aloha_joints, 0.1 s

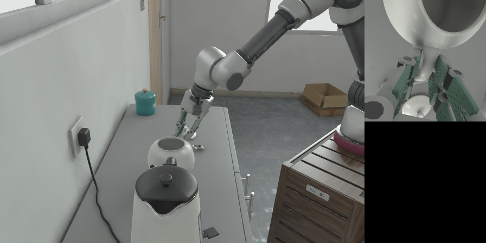R joints -66 31 100 -14 32 141, 617 471 101, 24 22 -95, 86 40 31, 22. Camera -14 1061 585, 65 -60 -45, -67 -74 2
[-1.147, 0.545, 1.751, -0.245, 0.551, 2.462, 0.20]

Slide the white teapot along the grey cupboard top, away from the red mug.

[-1.145, 0.545, 1.748, -0.232, 0.550, 2.445, 0.40]
